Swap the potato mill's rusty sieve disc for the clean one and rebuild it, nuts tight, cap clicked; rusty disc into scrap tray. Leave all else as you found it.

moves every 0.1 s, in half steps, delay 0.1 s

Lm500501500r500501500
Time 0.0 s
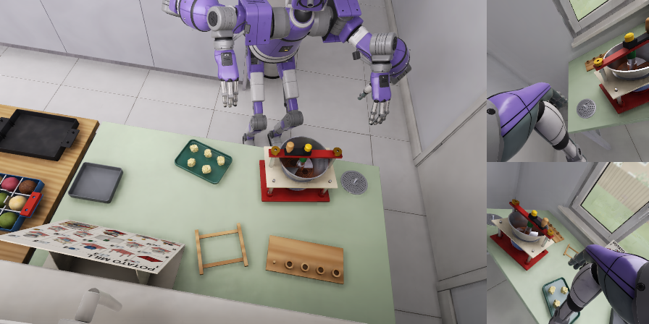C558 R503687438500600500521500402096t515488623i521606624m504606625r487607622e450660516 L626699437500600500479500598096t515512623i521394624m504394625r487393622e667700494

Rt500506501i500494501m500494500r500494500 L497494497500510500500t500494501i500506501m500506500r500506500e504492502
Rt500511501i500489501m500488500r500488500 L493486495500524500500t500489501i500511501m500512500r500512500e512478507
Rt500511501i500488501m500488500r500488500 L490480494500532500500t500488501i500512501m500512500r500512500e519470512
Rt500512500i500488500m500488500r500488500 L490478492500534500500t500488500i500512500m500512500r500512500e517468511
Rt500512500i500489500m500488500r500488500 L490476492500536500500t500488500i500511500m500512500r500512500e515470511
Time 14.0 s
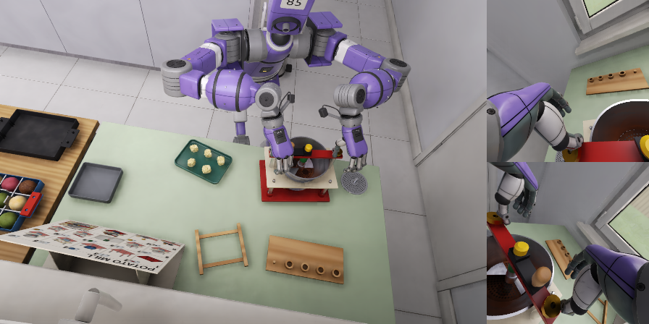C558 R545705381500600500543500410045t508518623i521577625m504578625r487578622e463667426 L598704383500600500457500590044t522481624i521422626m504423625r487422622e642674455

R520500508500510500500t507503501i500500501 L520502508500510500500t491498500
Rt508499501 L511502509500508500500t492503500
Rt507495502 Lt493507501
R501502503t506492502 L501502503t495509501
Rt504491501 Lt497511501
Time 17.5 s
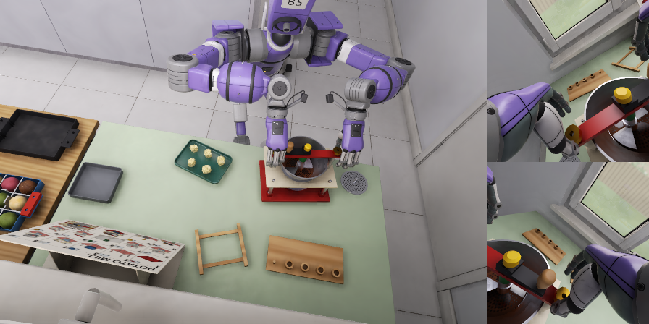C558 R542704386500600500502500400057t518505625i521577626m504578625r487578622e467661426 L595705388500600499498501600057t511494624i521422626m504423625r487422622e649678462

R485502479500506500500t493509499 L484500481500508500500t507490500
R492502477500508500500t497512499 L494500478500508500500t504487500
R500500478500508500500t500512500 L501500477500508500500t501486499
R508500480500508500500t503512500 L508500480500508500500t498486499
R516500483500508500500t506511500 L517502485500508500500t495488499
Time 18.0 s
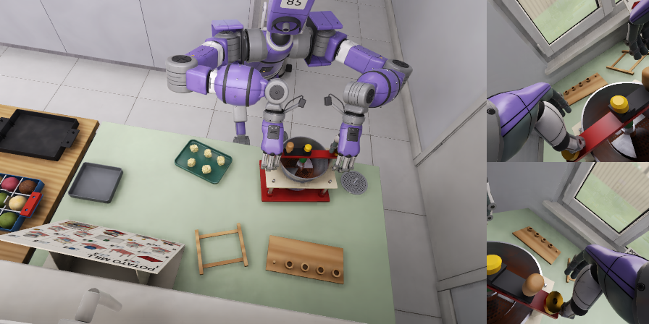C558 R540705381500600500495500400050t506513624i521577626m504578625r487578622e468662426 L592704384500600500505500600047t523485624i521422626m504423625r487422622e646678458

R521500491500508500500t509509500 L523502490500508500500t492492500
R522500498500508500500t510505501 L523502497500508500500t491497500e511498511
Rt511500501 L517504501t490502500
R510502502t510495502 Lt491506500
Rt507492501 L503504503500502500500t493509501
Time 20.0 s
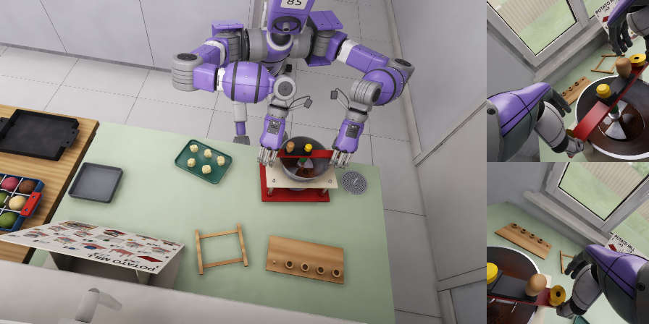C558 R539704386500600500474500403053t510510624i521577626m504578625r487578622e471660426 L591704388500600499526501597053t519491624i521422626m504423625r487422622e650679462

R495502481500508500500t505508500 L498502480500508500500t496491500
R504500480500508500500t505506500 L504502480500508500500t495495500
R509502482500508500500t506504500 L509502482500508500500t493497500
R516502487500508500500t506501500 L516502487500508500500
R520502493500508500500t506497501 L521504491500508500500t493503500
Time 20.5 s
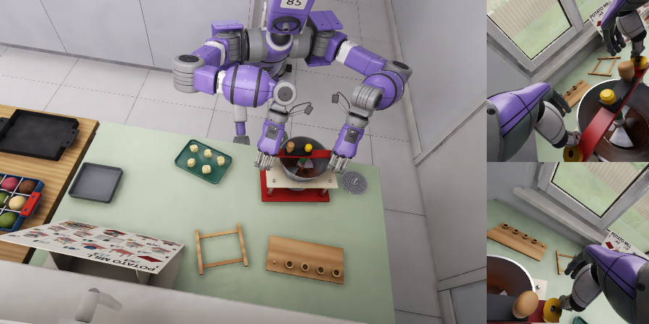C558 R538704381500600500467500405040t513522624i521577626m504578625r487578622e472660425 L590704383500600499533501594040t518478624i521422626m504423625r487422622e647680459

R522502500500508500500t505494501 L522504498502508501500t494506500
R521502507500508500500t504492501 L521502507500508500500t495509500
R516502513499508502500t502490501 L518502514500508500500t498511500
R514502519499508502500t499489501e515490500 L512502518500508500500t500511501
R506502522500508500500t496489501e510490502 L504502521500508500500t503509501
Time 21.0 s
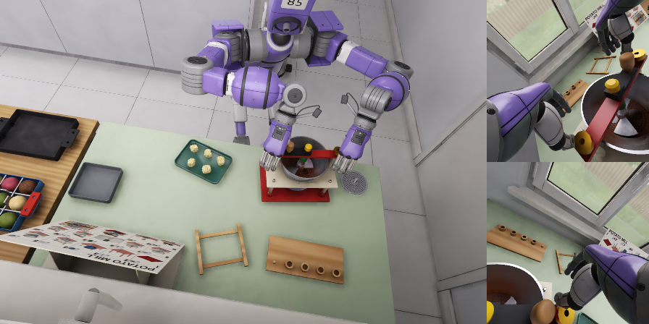C558 R543705382500600500460500408045t521518624i521577626m504578625r487578622e479659423 L595704384499600499540501592046t509483624i521422626m504423625r487422622e650681462

R499500523500508500500t495492500 L497500523500508500500t505506501
R492500520500508500500t493495500 L492500520500508500500t506503500e506496507
R487500516500506500500i500498499m500499500r500498500 L487500516500508500500t505501500i500502500r500502500e504492506
R495498522500504500500i500499500m501500500r500494500 L493498521i500505500m500504500r500505500
R511496531t498509500i500497500m500499500 L505496530
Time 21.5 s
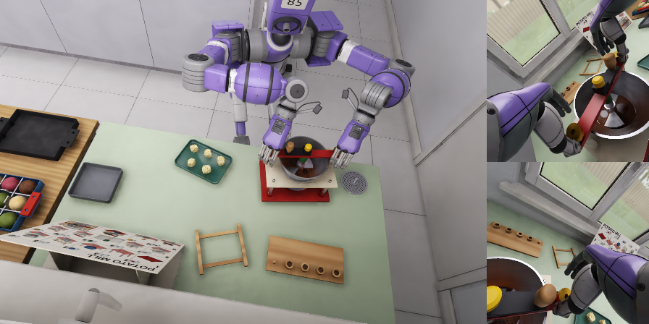C558 R541705387500600500454500411055t516507625i521576625m504577625r487577622e479658424 L594705389499600499547501588054t513493624i521424626m504423625r488423622e652681464

R517496527t500514499i500495500m500498500r500498499 L512498524t501496500i500501499m500500501
Rt501516498i500492498m500496499 L508498512t501491500i500503499m500501500
Rt500501500i500499500m500497500 Lt500496500i500501500m500502500
Rt500501500i500501500m500496500r500499500 Lt500494500i500501501m500503500r500502500
Rt500505501i500496501m500492501r500493500 Lt500490500i500506500m500508500r500507500
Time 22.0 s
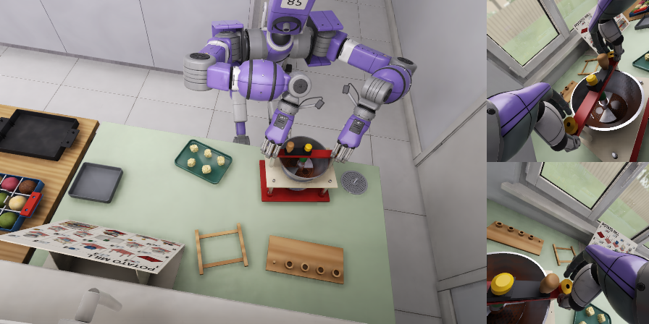C558 R543704391500600500454500411037t515521624i521571625m504574625r487573621e480657424 L595704393499600499546501589042t515485624i521428625m504427625r488426622e654681467

Rt500511500i500489500m500489500r500489500 Lt500488500i500512500m500512500r500512500
Rt500511500i500490500m500493500r500490500 Lt500488500i500505500m500505500r500506500
Rt500503499i500500499m500501499r500497500 Lt500490500i500505500m500505500r500505499
Rt501508497i500499498m500500498 Lt500497499i499503499m500501499r500505500
Rt501510497 Lt501492497i499507498m500503499r500505500
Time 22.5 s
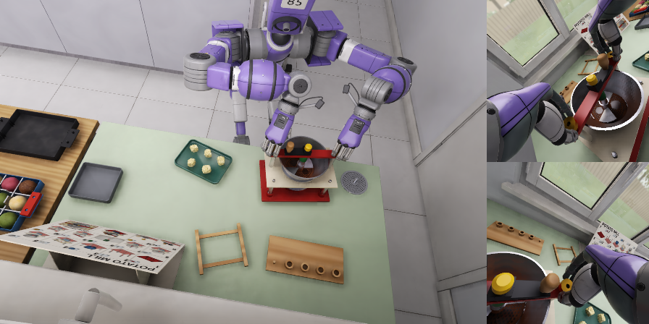C558 R543704391500600500454500411025t515526625i521565625m504566625r487563621e480657424 L595704394499600499546501589023t515474625i521435626m504436626r487437622e654681467

Rt500506499i500499500m500499500 Lt501487496i499509497m500504498
Rt500506498i499498499
R498500499500474500500t500508498i499497499m500498500 L501500498500474500500t501485496i500509497m500505498r500502500
R498500499500436500500t500510497i500496499 L501498498502436501500
R498498499500412500500t501511497i500495499e421522519 L498498499501412498500m500504499
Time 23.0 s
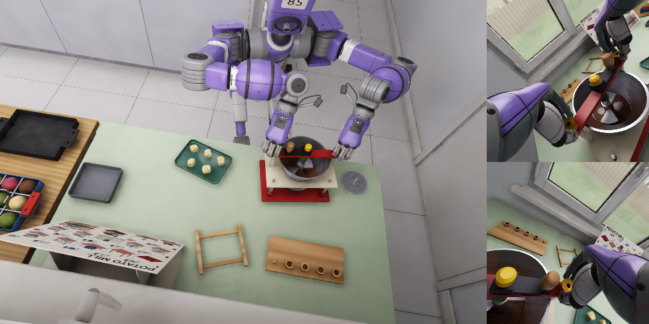C558 R544704391500600500467500406024t515527624i521566624m504566625r487564621e478657424 L595704393499600500534501594022t516474624i521437625m504437625r487442622e654680467

R499496497500406500500m500498499 L498498499501406498500
R499496497500404500500t500512497i500494499m500496499r500498500 L498498499500404500500
R499498497501404498500e434536523 L498496499498406499500e450468453
R499494497499432497500 L498494499499434497500
R499490497499470497500 L498492499501470498500
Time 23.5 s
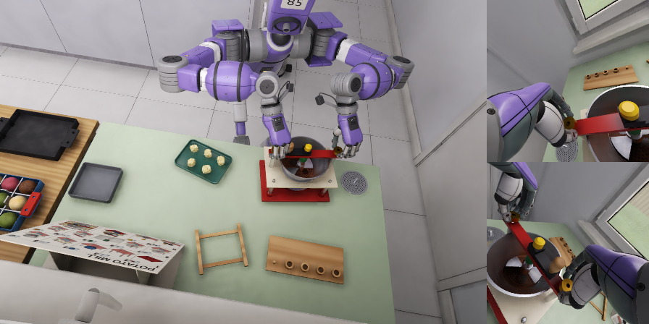C558 R544704392499600501547501412023t516527624i521565625m504565625r487562621e460665429 L595703393500600499453501588021t515473624i522437625m503437625r487443622e646674459

R501492498t499513497i499493498r500499500 L500494500
hold
hold
hold
R500476500 L500478500
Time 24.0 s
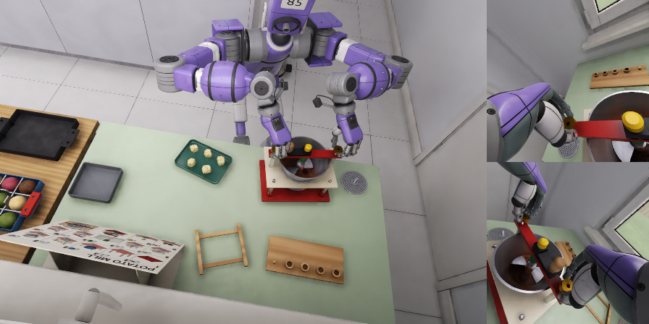C558 R544703391500600500553500415023t515528624i521565625m504566625r487561621e458666430 L595702393500600499447501585021t515473624i522437625m503437625r487443622e643672456

R496454498 L504458495500502500500e497468507
R483446504500502500500 L529460477500508500500e506462518
R466456508500504500500t500511498i500494499m501495499e481496514 L555482456500516500500e519490521
R442496511500508500500t501512497m501495498e457526521 L569512442499522502500t501487497i499509498m501506498
R426544513500508500500 L571544443500524500500
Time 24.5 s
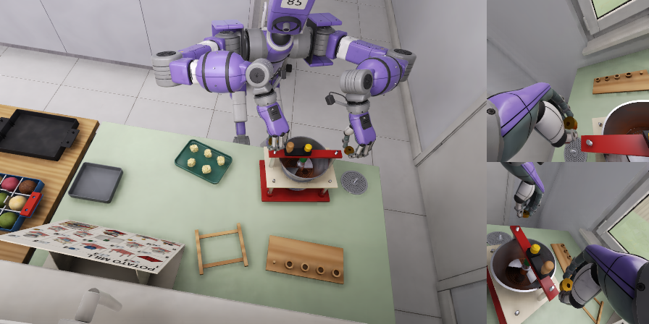C558 R539692392501600500551499414023t515528624i521565625m504566625r487561621e456663432 L603696387500600500454500589021t515473624i522437625m503437625r487443622e644667459

R424570512500508500500i499493498 L564568449498526499500
R439580512502508501500 L552584457498526499500
R462592508501508503500 L548592461500524500500
R477602503499508502500 L546594463500524500500
R487610501500508500500e485534511 L546598461497524501500
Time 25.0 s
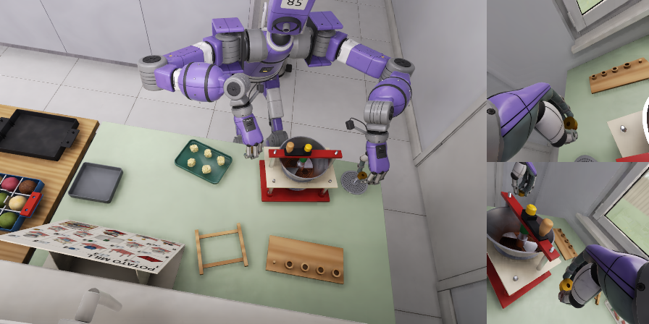C558 R522716395500600500544500410022t515528624i521565625m504566625r487561621e440678441 L619718374500600500478500597022t515474624i521437626m504437626r487443622e651682462

R491606501500508500500 L546596463497524501500
R493606501500508500500 L544598466500524500500
R493608501500508500500 L538598470500524500500
R492610503500508500500 L524606479498524499500e493544497
R492604503500508500500 L511606489498524499500
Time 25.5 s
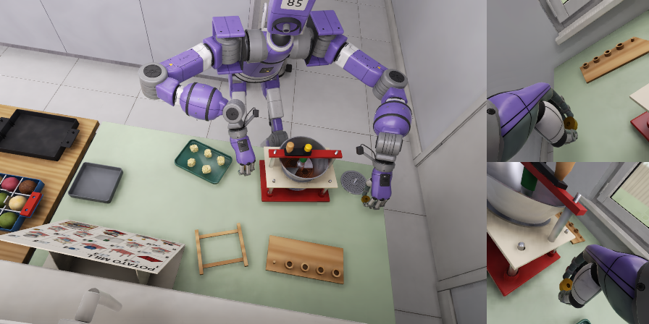C558 R520745395500600500537500407022t515528624i521565625m504566625r487561621e439688441 L629744365500600500500500600022t515474624i521437626m504437626r487443622e650695462

R496576500 L503580497
R497552501 L502556501500506500500
R500522500 L500524500
L497508501
hold
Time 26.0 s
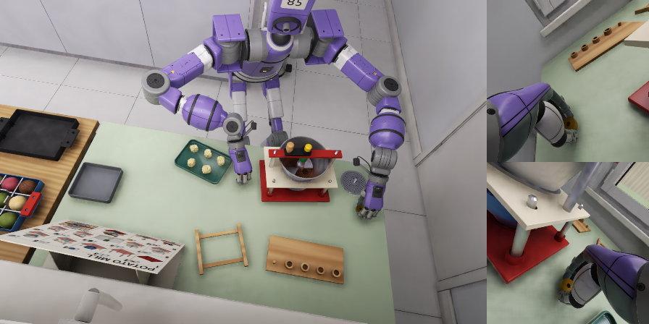C558 R520756395500600500535500406022t515528624i521564625m504566625r487561621e440693441 L630756365500600500507500600022t515474624i521437626m504437626r487443622e649700461

R500504500
R500500500
hold
hold
hold
R500500500
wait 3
Rt500512497 Lt502487497m501505498
R500502500t500506499i500497500m500498500 Lt501494499i499504499m500502499
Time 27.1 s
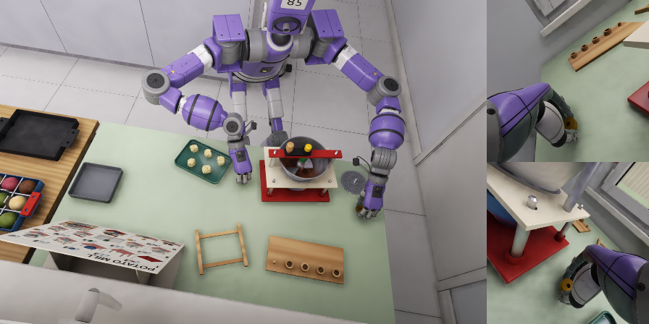C558 R520756395500600500535500406022t515528624i521564625m504566625r487561621e440693441 L630756365500600500506500600022t515474624i521437626m504437625r487443622e649700462

R500504500t500499500i500501500m500501500 Lt499500500i500499500m499500500
Rr500501500 L500500500500498500500t499501500m500499500r500499500
R500498500t500499500i500502500m500502500r500502500 L501494503t500501500i500499500m500498500r500498500
R502458501t500498500i500502500m500502500r500503500 L499458513500506500500t500502500i500498500m500497500r500497500
R504416500500504500500t500497500i500503500m500503500r500504500 L499416523500516500500t500503500i500497500m500497500r500496500
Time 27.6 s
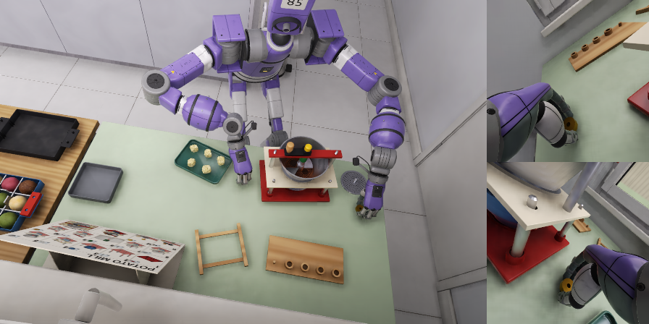C558 R520756395500600500535500406026t515526624i521566625m504568625r487562621e440693441 L630755365500600500506500600026t515476624i521435626m503435626r487442622e649700462

R506396500500508500500t500491500i500509500m500509500r500512500 L497398533500522500500t500508500i500490500m500490500r500486500
R508392501500510500500t500491500i500510500r500513500e505456493 L497398540500526500500t500509500i500488500m501489500r500482500
R509392499500510500500r500511500e511454489 L496400546502528501500t500505500
R509394499500510500500r500505500e516452487 L497402550502528501500
R511394500502510501500 L496404552502528501500
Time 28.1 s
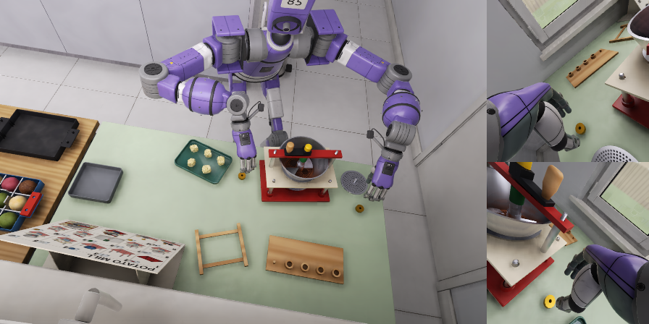C558 R522728395500600500528500404046t515516624i521577625m504577625r487577621e441684440 L629729375500600499528501596047t515485624i521423626m504423626r487423622e656691469

R514394497500510500500 L494404552502526501500
R525396497500510500500 L495404554502528501500e513462525
R536404497500510500500 L495406554502528501500e509462519
R551412497500510500500 L496406552502526501500e505466513
R567424495502510501500e575442464 L495412550502526501500e503470510
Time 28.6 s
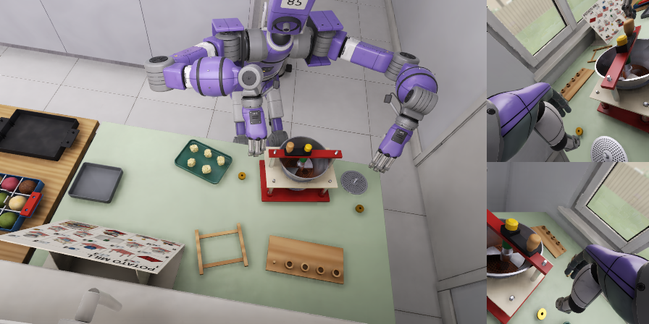C558 R530699395501600500518500402047t515516624i521578625m504577625r487578621e452668433 L627701391500600499552501585047t515484624i521422626m504422626r487422622e660680476

R585438494499510502500 L498442532e500476504
R594452493499510502500 L500478511502506501500
R598474493500510500500 L500502500502502501500
R601488492498510499500
R604498493498510499500e607478481 L500500500
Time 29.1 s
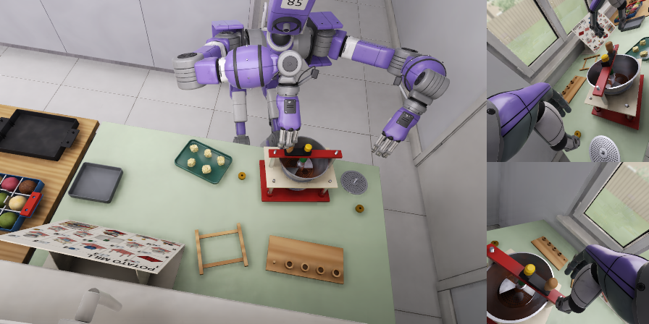C558 R552688393500600501509501400047t515516624i521578625m504577625r487578621e473658425 L627694395500600500559500581047t515484624i521422626m504422626r487422622e660677477

R600502494498508499500e601480490
R564502496
hold
hold
R498498499
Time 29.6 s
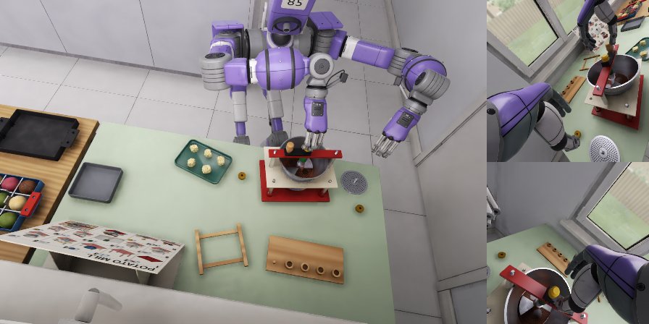C558 R568688392500600500504500400047t515516624i521578625m504577625r487578621e493654423 L627694395500600500559500581047t515484624i521422626m504422626r487422622e660677477

hold
hold
hold
R500538500
R500576500
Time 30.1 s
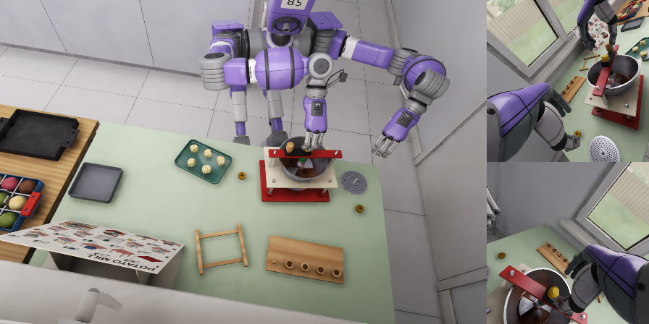C558 R568688392500600499504499400047t515516624i521578625m504577625r487578621e493654423 L627694395500600500559500581047t515484624i521422626m504422626r487422622e660677477

R498584499
R498570499
R500554500e497524492
R500542500e500514496
R500522500
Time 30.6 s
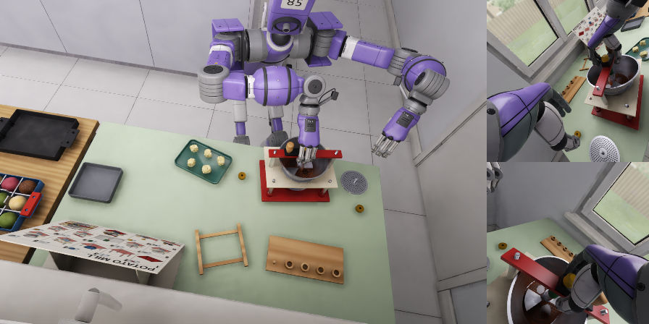C558 R568707392500600499505499400047t515516624i521578625m504577625r487578621e491663419 L627694395500600500559500581047t515484624i521422626m504422626r487422622e660677477

hold
hold
Rt500504500i500498500m500498500r500497500
Rt500506500i500495500m500495500r500495500
Rr500495500
Rt500504500i500496500m500495500r500495500
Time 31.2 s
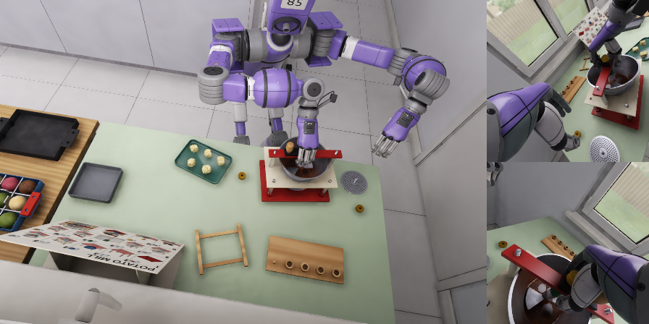C558 R568709392500600500505500400041t515519624i521575625m504575625r487575621e491664419 L627694395500600500559500581047t515484624i521422626m504422626r487422622e660677477

Rt500504500i500496500m500496500r500495500
Rt500504500i500496500m500495500r500495500
Rt500504500i500496500m500496500r500495500
Rt500504500i500496500m500495500r500495500
Rt500499500i500496500m500496500r500495500
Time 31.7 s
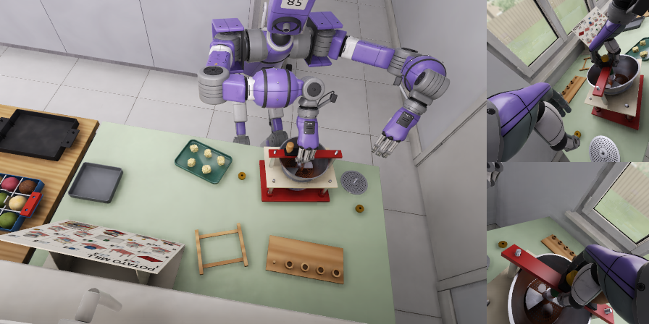C558 R568709392500600500505500400029t515525625i521569625m504567625r487567621e491664419 L627694395500600500559500581047t515484624i521422626m504422626r487422622e660677477

Ri500496500m499500500r501500500
Ri500495500m500501500r500501500
Ri500495500
Rt500509498i500497499m500497499r500499500
Rt501517496i499494497m500495498r500498499
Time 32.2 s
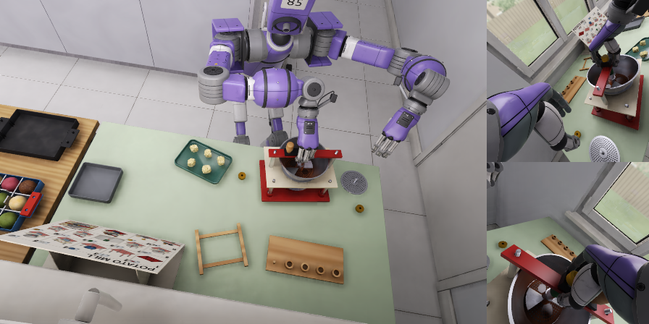C558 R568709392500600499505499400027t515523625i521564626m504566625r487566622e491664419 L627694395500600500559500581047t515484624i521422626m504422626r487422622e660677477

Rt502522494i499490496m500494498r500497499
hold
R500494500i500489497
R500490500
R500486500
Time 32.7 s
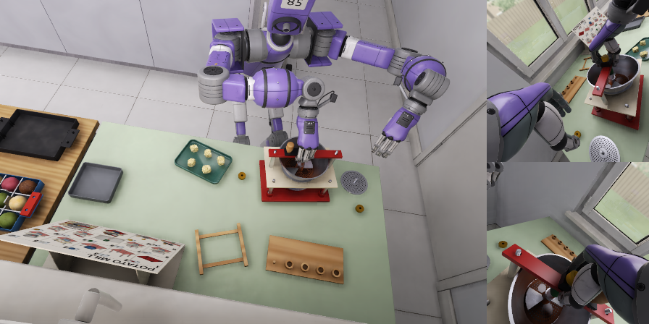C558 R568708392500600500505500400023t515526624i521564625m504565625r487565621e491664419 L627694395500600500559500581047t515484624i521422626m504422626r487422622e660677477

R500486500
R500486500
R500486500
R500486500
R500482500
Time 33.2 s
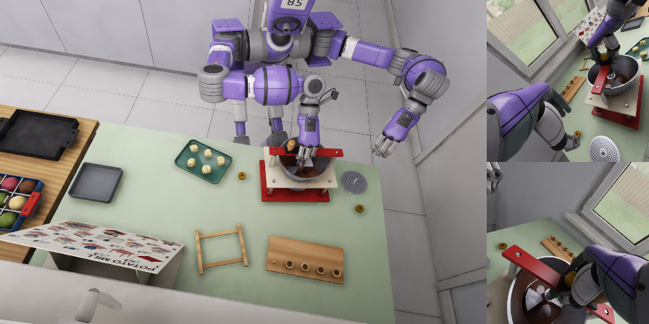C558 R568705392500600499505499400023t515526624i521564625m504565625r487565621e491663419 L627694395500600500559500581047t515484624i521422626m504422626r487422622e660677477

R500482500
R502484501
R502488501
R500492500
hold
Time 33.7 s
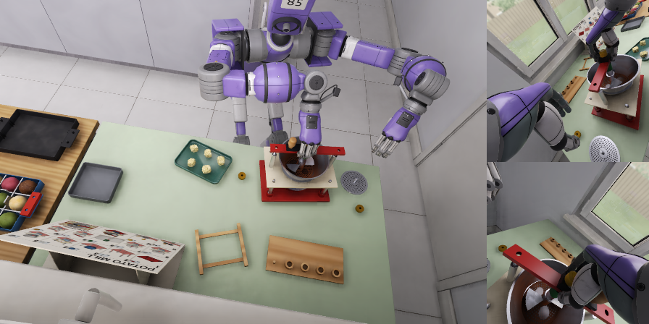C558 R568702392500600500505500400023t516526624i521564625m504565625r487565621e491662420 L627694395500600500559500581047t515484624i521422626m504422626r487422622e660677477

hold
R500468500t500519495i499488496m501494498 Lt500497500i500502500m500502500r500501500
R500438500 Lm500501500r500505500
R499414502e508458516 Lt501493499i500504499m500502499
R497408501e507454520 Lt500498500i500503500m500503500r500502500
R480410501e492460520 Lt500498500i500502500m500501500r500502500
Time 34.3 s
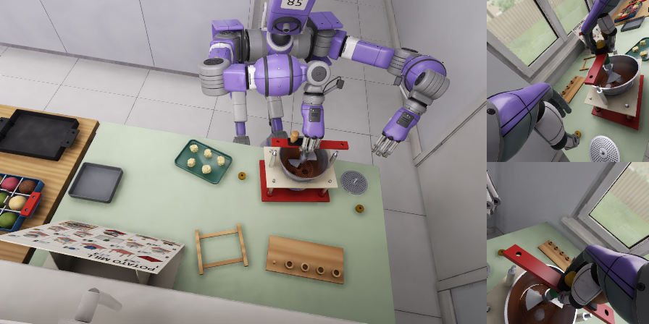C558 R568692392500600500504500400023t515526624i521564625m504564625r487565621e492657422 L627694395500600500559500581041t515481624i521424626m504424625r487426622e660677477

R459428500e472472516 Lt500493499i500505499m500503499r500501500
R432458498e445490512 Lt500499500i500502500m500501500
R417484496e426506511 L491500501t500495500i500504500m500502500
R409498495e419514514 L453502498500502500500t500503501i500499501
R410496498e421516517 L413500497500504500500i500499500
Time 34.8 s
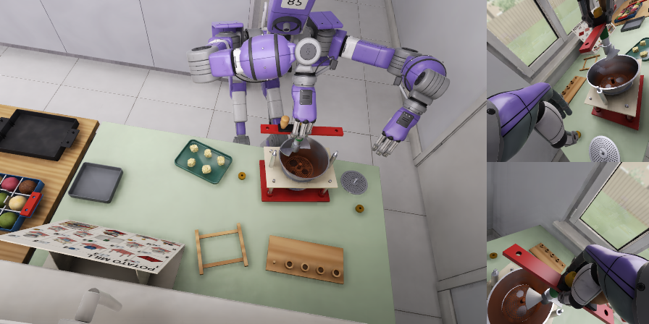C558 R555677392500600499504499400023t515526624i521564625m504564625r487565621e482652426 L626694395499600500559500581033t515476624i521429625m504427625r488427622e660677477

R408496499e422516522 L391502496500504500500
R408498497e423520524 L389502497500504500500
R411498496e428520529 L392502499500506500500
R410498498502502501500 L393502497
R408498497 L391502496499504502500
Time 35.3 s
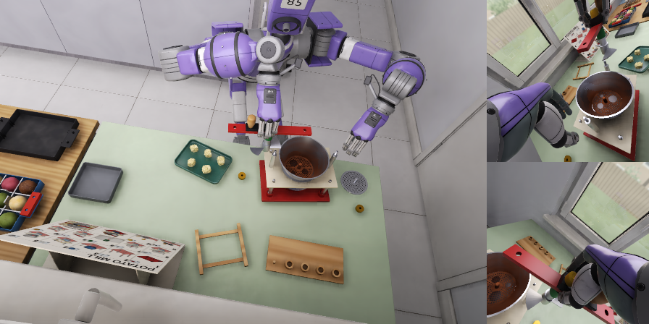C558 R531677391500600499505499400023t515526624i521564625m504564625r487565621e461657432 L600694394500600500562500579035t515478625i521428625m504428625r488427622e654675468

R416498498 L391504496499506502500
R449498498 L399520497500506500500
L410542498500504500500e464504466
L446572499
L476588501
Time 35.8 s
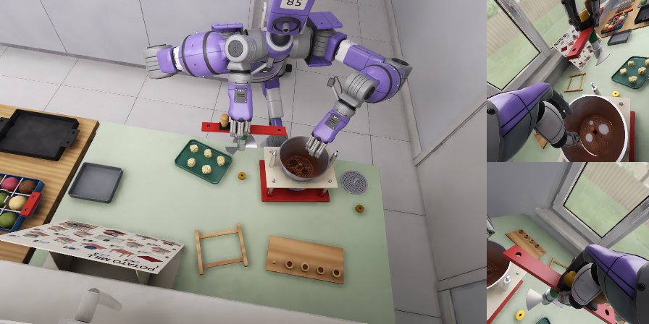C558 R514677390500600500504500400023t515526624i521564625m504564625r487565621e449662438 L572699393500600500565500576035t515478625i521428625m504428625r488427622e643674456

L496562500
L500522500
R499496502
hold
hold
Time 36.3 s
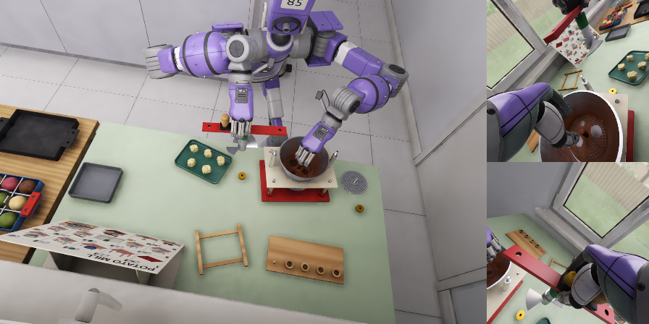C558 R514677390500600500504500400023t515526624i521564625m504564625r487565621e449662438 L569711393499600500565500576035t515478625i521428625m504428625r488427622e643680455

L500532500
L500562500
L499566502e508528506
L499558502
L497546501
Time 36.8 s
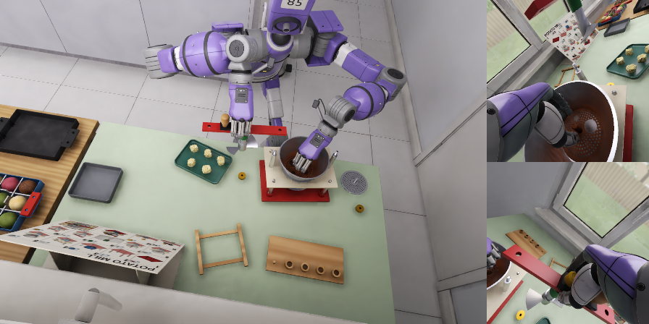C558 R514677390500600500504500400023t515526624i521564625m504564625r487565621e449662438 L569722393499600500565500576035t515478625i521428625m504428625r488427622e644685455

L500536500
L500518500
hold
L500500500
Lt500496500i500503500m500502500r500503500
Lt500494500i500505500m500505500r500506500
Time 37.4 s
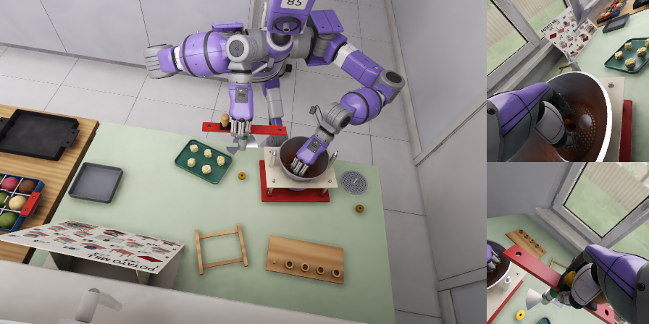C558 R514677390500600500504500400023t515526624i521564625m504564625r487565621e449662438 L569729393499600500565500576034t515478625i521429625m504429625r488428622e644689456

Lt500494500i500505500
Lt500495500i500505500m500505500r500506500
Lt500495500i500505500m500505500r500506500
Lt500495500i500505500m500505500r500506500
Lt500495500i500505500m500505500r500506500
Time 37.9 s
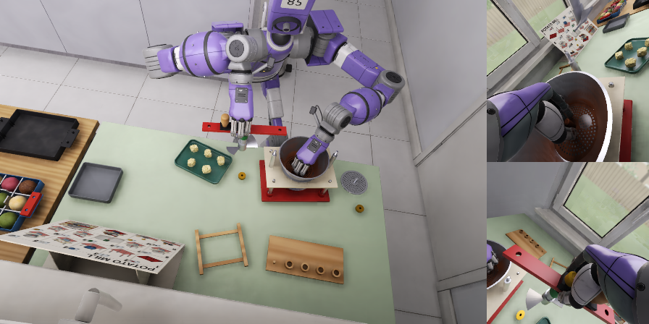C558 R514677390500600500504500400023t515526624i521564625m504564625r487565621e449662438 L569729393499600500565500576018t515469625i521437625m504436625r488437622e644689456

Lt500495500i500505500m500505500r500506500
Lt500495500i500505500m500505500r500506500
Lt500499500i500505500m500505500r500506500
Li500502500m500505500r500505500
Li500500499m500505500
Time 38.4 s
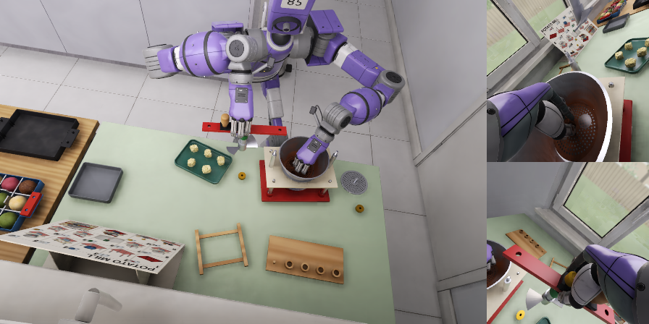C558 R514677390500600500504500400023t515526624i521564625m504564625r487565621e449662438 L569729393499600500565500576007t515465625i522443626m504444625r487446622e644689456

Lm500505500
Lt500493498i499505499m500500499r500502500
Lt500488497i499508499
Lt500488496i499508498m500500498
Lm500502499
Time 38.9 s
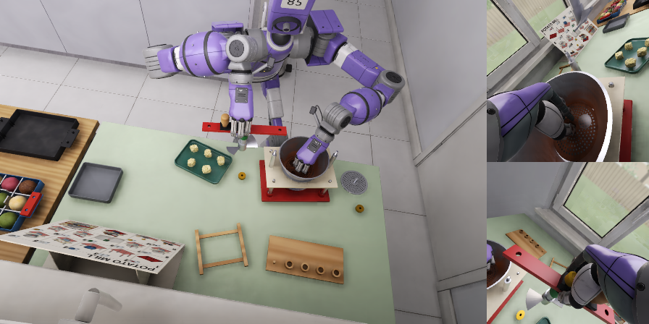C558 R514677390500600500504500400023t515526624i521564625m504564625r487565621e449662438 L569729393499600500565500576004t515463625i521443626m504445625r487450622e644689456

L500496500t501491497m500503499
L500482500
L500462500
L500434500
L500410500e494450498
